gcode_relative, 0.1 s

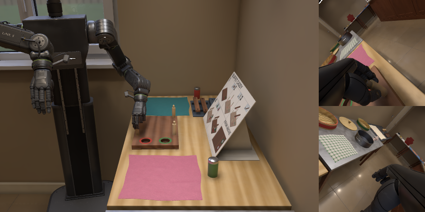R 570 13 328, 0 0 -100, 100 0 0, 81, tips 13 -10 103, 18 89 104, 3 90 105, -11 90 102, -24 88 86. L 261 327 66, 7 -1 -100, -96 29 -7, 11, tips 13 -27 104, 20 -51 105, 5 -50 105, -9 -36 47, -18 -36 43. Base. Camera 1558 217 700, -91 15 -38, 18 98 -2

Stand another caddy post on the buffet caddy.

T2 G91 G1 X0.0 Y0.0 Z0.0 A0.0 B0.0 C0.0 S0.0
T2 M100 (thumb) 0.0 4.0 1.0
T2 M100 (index) 1.0 -2.0 1.0
T2 M100 (middle) 0.0 -1.0 1.0
